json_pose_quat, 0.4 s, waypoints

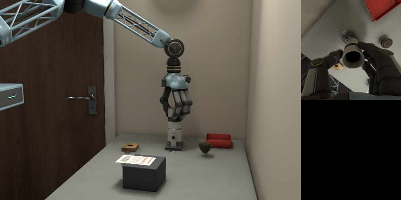R 758 422 992, 1 1 -100, 73 -68 0, 54, tips 0 -33 175, 30 26 177, 0 44 178, -30 30 178. Camera 858 -1001 1272, -14 98 -15, 99 14 0
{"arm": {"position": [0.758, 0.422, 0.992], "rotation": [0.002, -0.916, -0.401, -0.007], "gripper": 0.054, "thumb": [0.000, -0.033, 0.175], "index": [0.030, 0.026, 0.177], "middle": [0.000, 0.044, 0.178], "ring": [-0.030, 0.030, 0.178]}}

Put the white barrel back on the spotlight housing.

{"arm": {"position": [0.761, 0.420, 0.989], "rotation": [0.002, -0.999, -0.035, -0.002], "gripper": 0.040, "thumb": [0.000, -0.030, 0.175], "index": [0.030, 0.026, 0.178], "middle": [0.000, 0.041, 0.178], "ring": [-0.030, 0.030, 0.177]}}
